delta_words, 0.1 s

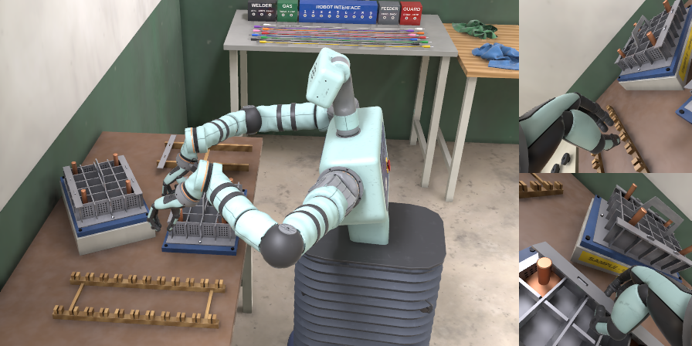R -239 1037 1537, 21 97 -13, -97 22 8, 8, tips 15 24 91, 15 53 92, 5 38 54. L -241 938 1273, -14 99 1, 99 14 -8, 14, tips 12 -26 105, 17 -52 105, 3 -52 105. Base. Camera 1105, 0 52 85, 100 0 0

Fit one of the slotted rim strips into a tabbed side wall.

R right 3 down 1 tipleft 1 close 8t500504499i501495497m500499501 L right 0 open 1t500500500i500501500m500500500 B500500500
